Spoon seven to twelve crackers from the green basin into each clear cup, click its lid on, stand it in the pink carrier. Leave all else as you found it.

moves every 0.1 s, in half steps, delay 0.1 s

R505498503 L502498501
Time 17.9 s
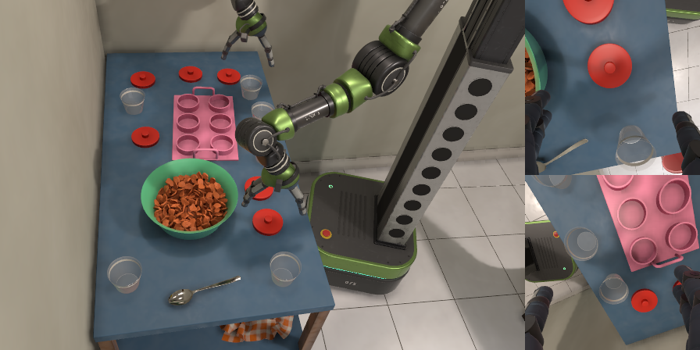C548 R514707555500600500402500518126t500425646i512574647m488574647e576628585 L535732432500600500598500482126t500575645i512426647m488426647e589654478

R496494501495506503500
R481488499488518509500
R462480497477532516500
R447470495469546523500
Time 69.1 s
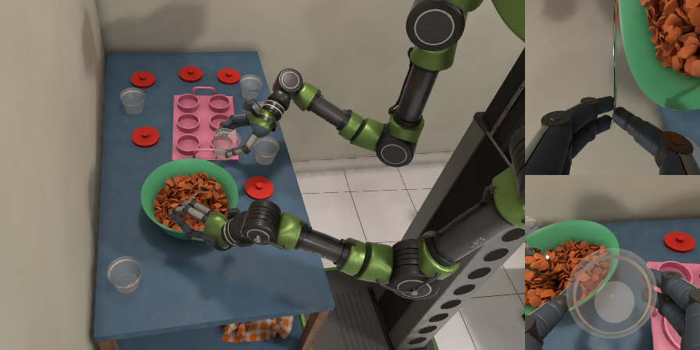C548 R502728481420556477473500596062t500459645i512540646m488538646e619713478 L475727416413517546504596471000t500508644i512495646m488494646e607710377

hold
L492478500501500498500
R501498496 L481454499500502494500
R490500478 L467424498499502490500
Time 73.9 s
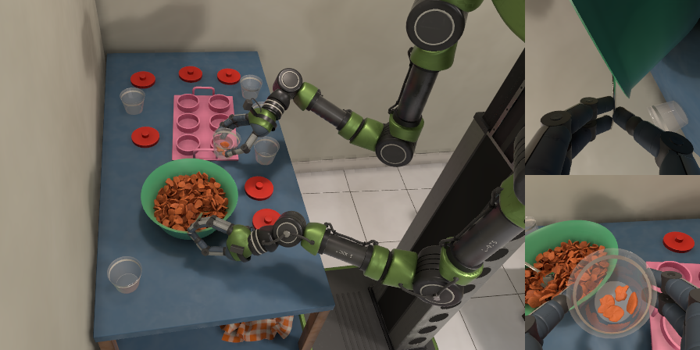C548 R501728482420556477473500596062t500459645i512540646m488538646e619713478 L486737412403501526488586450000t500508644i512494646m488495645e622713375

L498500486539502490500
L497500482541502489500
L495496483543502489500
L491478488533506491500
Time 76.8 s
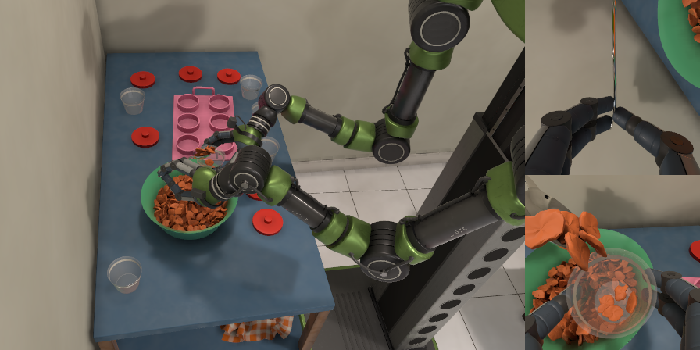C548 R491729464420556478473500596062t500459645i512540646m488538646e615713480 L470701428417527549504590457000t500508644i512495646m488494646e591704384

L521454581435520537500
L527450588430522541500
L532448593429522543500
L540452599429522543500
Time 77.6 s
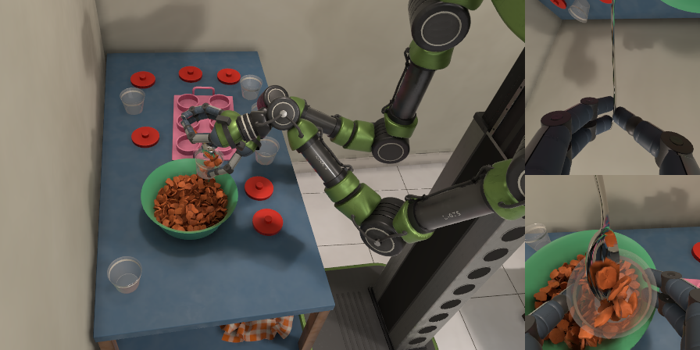C548 R491729463420556477473500596062t500459645i512540646m488538646e615713480 L479687459417529547459525412000t500508644i512495646m488494646e595702399

L533494554462512522500
L520498530479506514500
L508496508493502506500
L495476483509498496500
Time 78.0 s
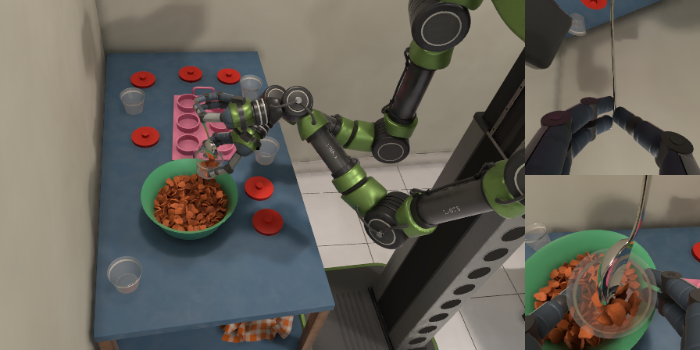C548 R491729463420556477473500596062t500459645i512540646m488538646e615713480 L485686469416529546451496413000t500508644i512495646m488494646e598702403

R502498501 L478454456526494487500
R509498520 L455436413543488476500
R517498541 L436442372555482467500
R525496564 L425486338567480462500
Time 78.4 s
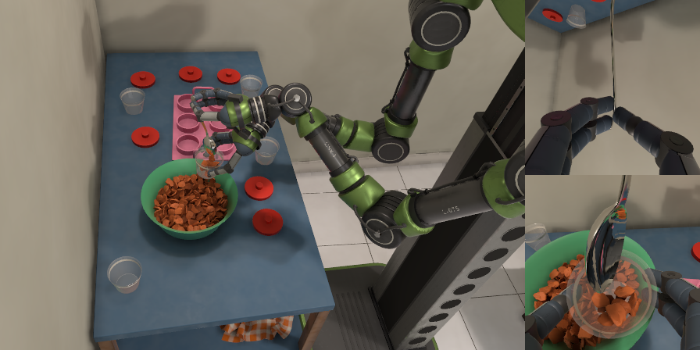C548 R491729464420556477473500596062t500459645i512540646m488538646e615713480 L481680464416528547453508412000t500508644i512495646m488494646e595701403

R530494577 L426540325570480461500
R532494585 L451604343574478460500
R532494585 L480644375577478461500
R530494577 L506670412577478461500
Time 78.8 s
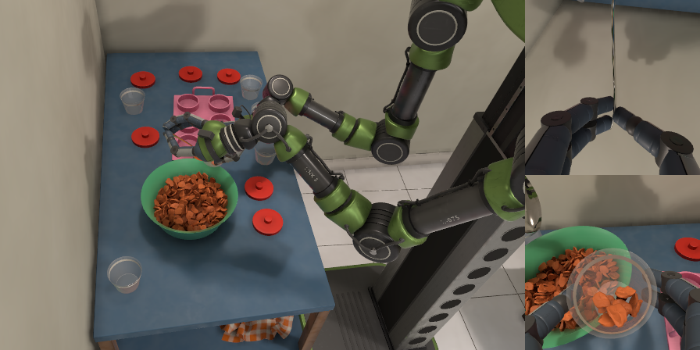C548 R495729476420556477473500596062t500459645i512540646m488538646e616713480 L469683437417527548470551420000t500508644i512495646m488494646e589702392

R525496564 L518672435571480465500
R517496541 L521646455559484472500
L519612468542488479500
L512566482526494487500
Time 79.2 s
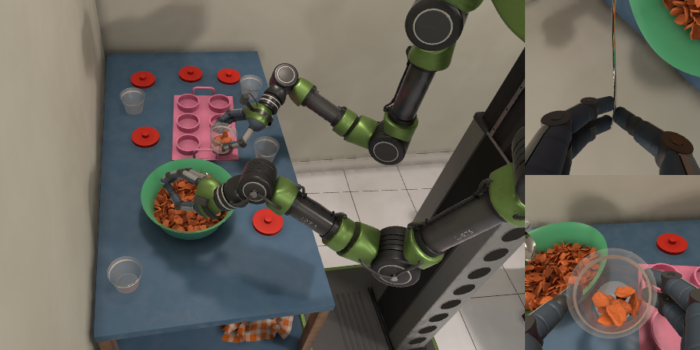C548 R499728488420556477473500596062t500459645i512540646m488538646e615713479 L471711424416523549492584447000t500508644i512495646m488494646e599707382

hold
hold
hold
hold
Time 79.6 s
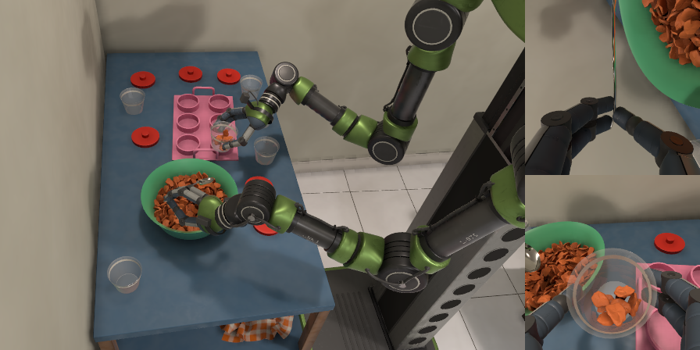C548 R499728489420556477473500596062t500459645i512540646m488538646e614713479 L472720422416522550498590456000t500508644i512495646m488494646e601708380

hold
R480502503501500498500 Lt500477488i500523486m500525485
R457504509502502493500
R422508516503502489500
R395512519505502486500
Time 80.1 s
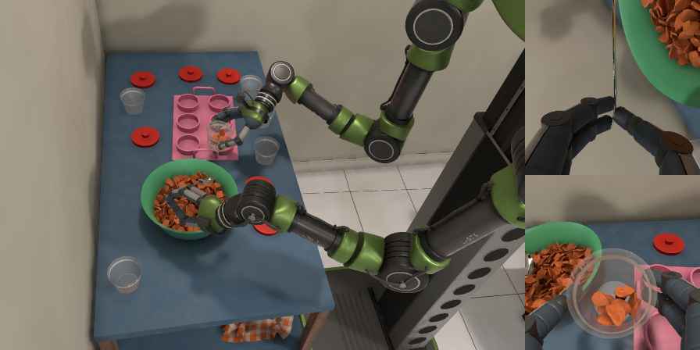C548 R495729489421558478473500596062t500459645i512540646m488538646e612713481 L472720422416522550498590456000t500508644i512495646m488495646e601708380

R370516515503500489500
R356518504504498491500
R351522491503496495500
R351524477501492498500 L503498497
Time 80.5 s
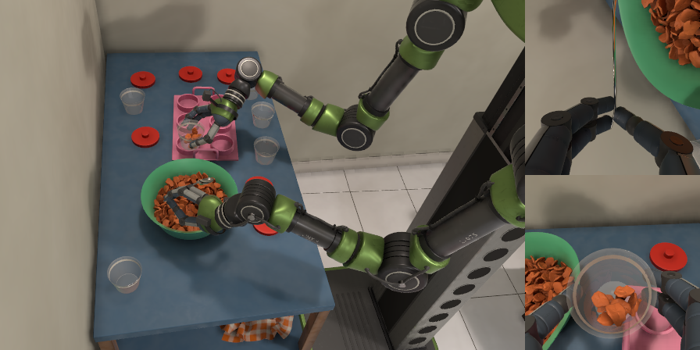C548 R473732491425563479473500596062t500459645i512540646m488538646e593711489 L472720422416522550498590456000t500508644i512495646m488495646e601708380

R352530464500490500500
R357534459500488500500
R375548458500490500500
R398560465500492500500
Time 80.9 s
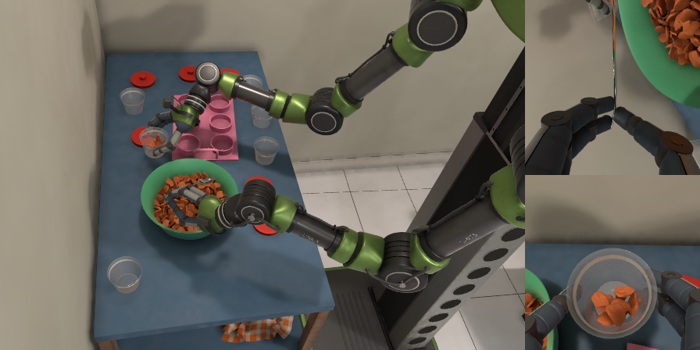C548 R448738486427564475467500594062t500459645i512540646m488538646e569703493 L472720422416522550498590456000t500508644i512495646m488495646e601708380

R438570475
R472570487
R497560495
R504544499t500506500i500494499m500494499
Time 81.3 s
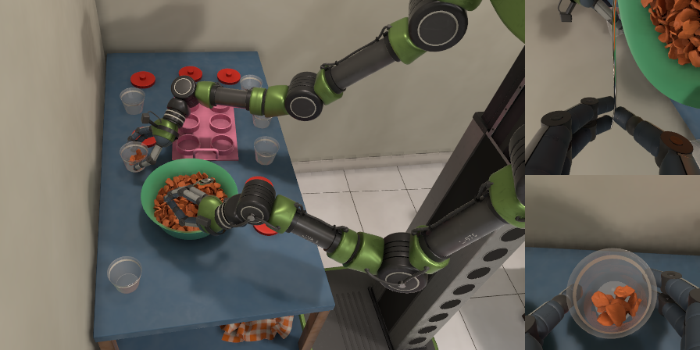C548 R437749482428564473465500593062t500459645i512540646m488538646e553692494 L472720422416522550498590456000t500508644i512495646m488495646e601709380

R504524499t500502500i500498500m500498500
R504510499t500499500i500501500m500501500
Rt500498500i500503500m500503500
Rt500497500i500504500m500504500
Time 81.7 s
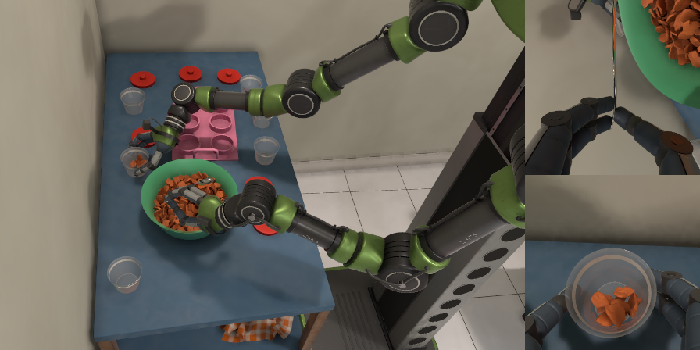C548 R437754482428564473465500594065t500458645i512541646m488539646e551690495 L472720422416522550498590456000t500508644i512495646m488495646e602709380

Rt500496500i500505500m500505500
Rt500489500i500511500m500513500
Rt500488500i500512500m500514500
Ri500509500
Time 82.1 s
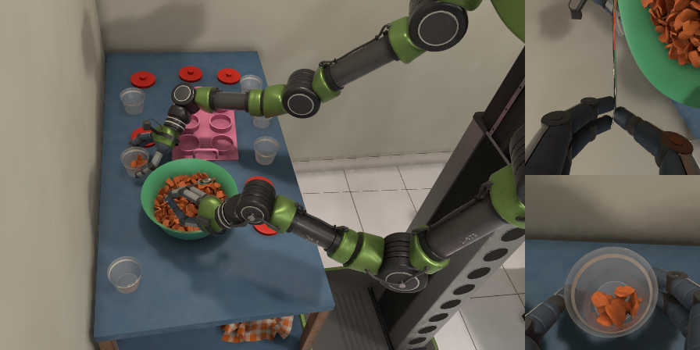C548 R437754482428564473465500594080t500451645i512548647m488547647e551690495 L472720422416522550498590456000t500508644i512495646m488495646e601709380

hold
hold
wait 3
R508476500
R515452502
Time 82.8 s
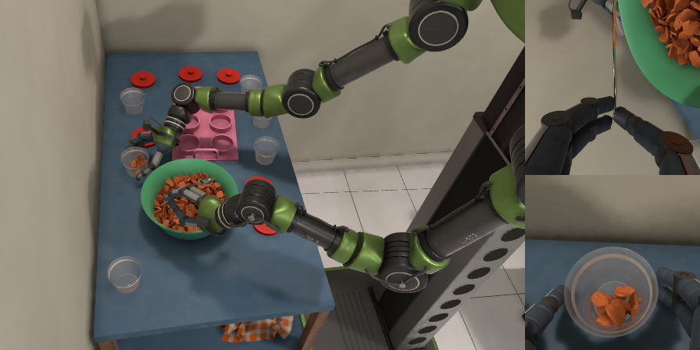C548 R437754482428564473465500594094t500444645i512555647m488555646e551690495 L472720422416522550498590456000t500508644i512495646m488495646e601709380

R526424506
R539406508499502498500t500505500i500496500m500495500
R563402504493508489500t500513500i500488500m500488500
R591410499488516478500i500488500m500488500
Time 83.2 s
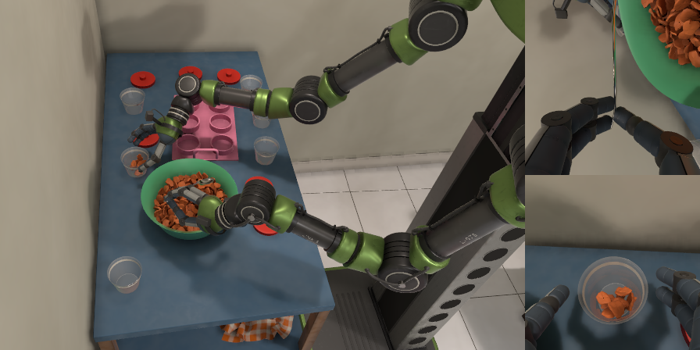C548 R440744483428564473465500594093t500444645i512554646m488554646e558696494 L472720422416522550498590456000t500508644i512495646m488495646e601709380

R622434491486522469500t500512500i500488500m500488500
R642456484486524462500t500512500i500488500m500488500
R656476480489526459500t500512500i500488500m500488500
R659486477493526458500t500512500i500488500m500488500
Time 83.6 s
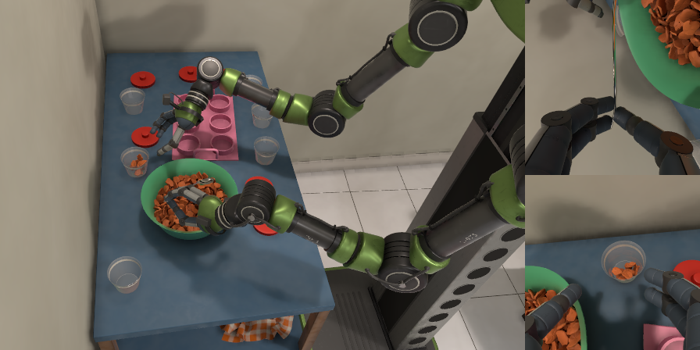C548 R458732483436573476476511597064t500459645i512540647m488540646e573705491 L472720422416522550498590456000t500508644i512495646m488495646e601709380

R661492475498526459500t500503500i500498500m500498500
R660498473500526459500t500506499i500495499m500495499
R660502473501530456500t500501500i500499500m500499500
R658510473502534454500t500504500i500496500m500496500
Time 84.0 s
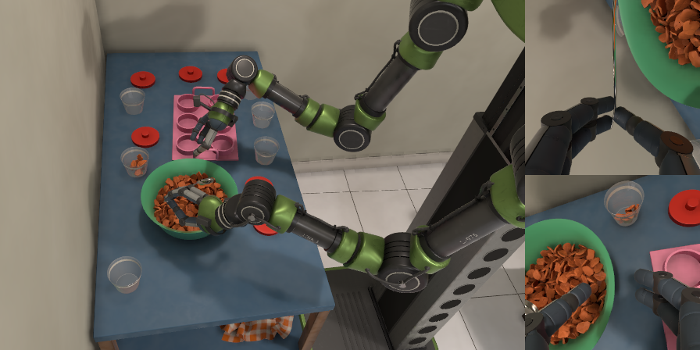C548 R485730479451586483495516598046t500468645i512532646m488532646e591711486 L472720422416522550498590456000t500508644i512495646m488495646e601708380

R653520470504540451500t500501501
R647532468503544450500t500502500m500499500
R624546468503548450500t500499500m500499500
R597554469504550453500
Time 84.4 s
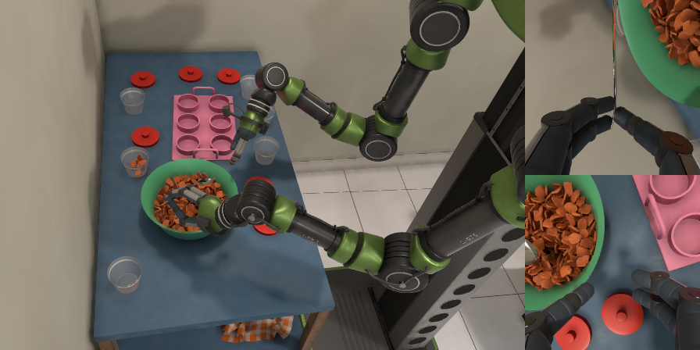C548 R511733475474596493520512597040t500471646i512528646m488528646e609713481 L472720422416522550498590456000t500508644i512495646m488495646e601708380

R566552475504542462500t500499500
R542542479503534472500
R522526488502520483500
hold
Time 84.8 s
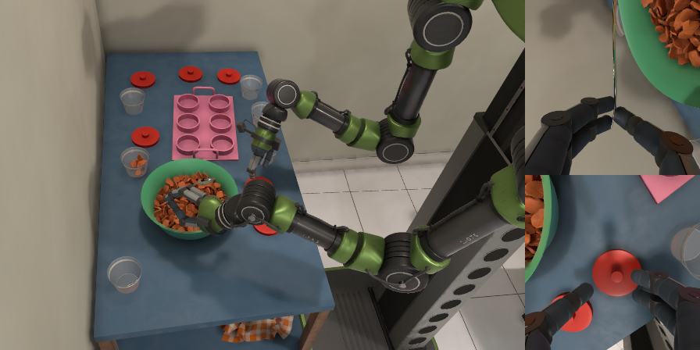C548 R525742471496600500546502589040t500471645i512528646m488528646e618713480 L472720422416522550498590456000t500508644i512495646m488495646e601708380

hold
R502500499
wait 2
R504516499
R504532499
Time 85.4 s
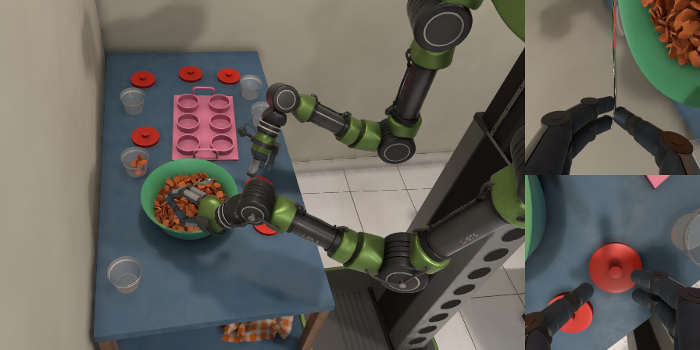C548 R527744471500600500550500587040t500471645i512528646m488528646e618713481 L472720422416522550498590456000t500508644i512495646m488495646e601708380

R506552498
R506560500
R506558500
R506548500
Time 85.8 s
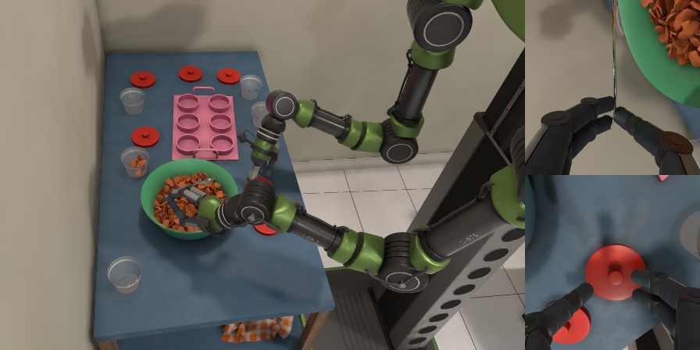C548 R527751470500600500550500587040t500471645i512528646m488528646e620713480 L472720422416522550498590456000t500508644i512495646m488495646e601708380

R504530499
hold
hold
Rt500504500i500496500m500496500
